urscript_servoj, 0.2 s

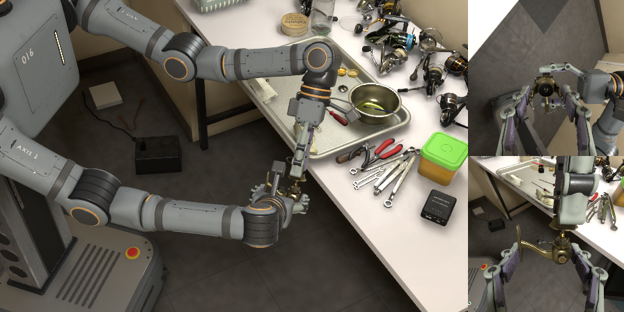R joints 49 -5 50 51 -92 99, 641 18 91, 0 82 -58, 100 0 0, 80. L joints 63 -3 46 34 -105 13, 664 57 154, -1 -57 -82, -1 -82 57, 54. Torso joints 602. Camera 792 -751 1037, -22 65 -73, 95 31 -1
servoj([0.8606, -0.0915, 0.8659, 0.8936, -1.6079, 1.7342]) # right
rq_move(62) # right
servoj([1.0985, -0.0580, 0.8107, 0.5969, -1.8319, 0.2204]) # left
rq_move(125) # left
set_torso([0.602])

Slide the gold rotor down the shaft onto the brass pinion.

servoj([0.8599, -0.0911, 0.8674, 0.8945, -1.6083, 1.7344]) # right
rq_move(77) # right
servoj([1.0904, -0.0642, 0.8143, 0.5924, -1.8249, 0.2212]) # left
rq_move(134) # left
